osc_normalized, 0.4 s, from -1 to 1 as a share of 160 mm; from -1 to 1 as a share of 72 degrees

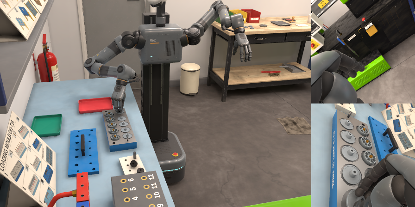R 482 -327 74, -3 0 -100, 87 -50 -3, 7, tips 16 34 124, 24 56 124, 6 59 125, -14 43 56. L 424 405 330, -1 0 -100, -100 -7 1, 96, tips 17 13 122, 29 -106 123, 6 -107 125, -18 -107 121. Base. Camera 2062 -456 928, -87 18 -46, 20 98 1

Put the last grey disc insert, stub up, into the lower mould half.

[0.004, -0.005, -0.047, -0.002, -0.010, 0.000, 1.00, 0.000, 0.000, 0.000, 0.000, 0.000, 0.000, 0.000, 0.000, 0.000, 0.000, 0.000, 0.000, 0.000, 0.000, 0.000, 0.000, 0.000, 0.000, -1.00, 0.000, 0.000, 0.000, 0.000, 0.000, 0.000, 0.000, 0.000, 0.000, 0.000, 0.000, 0.000, 0.000, 0.000, 0.000]
